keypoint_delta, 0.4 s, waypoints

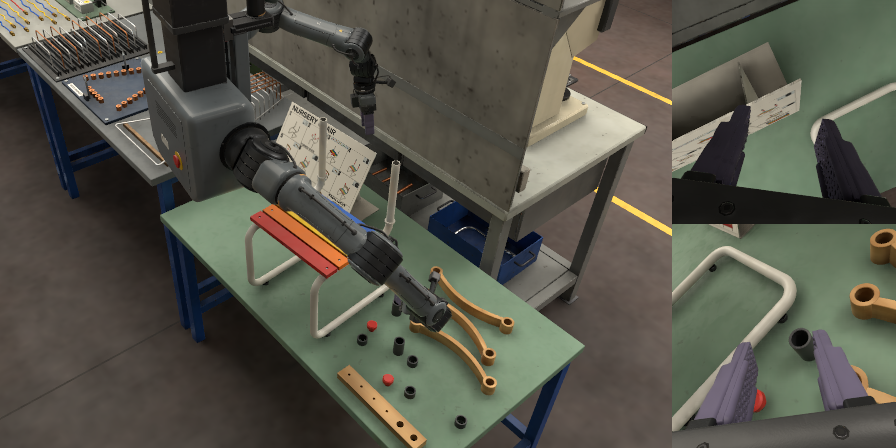R 249 1455 1350, -22 55 80, 97 23 11, 47. L 143 1240 1894, 13 98 -12, 15 -14 -98, 55. Base. Camera 1593, 2 66 75, 100 -3 0

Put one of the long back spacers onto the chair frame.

R495567560489520477485489508 L499500500
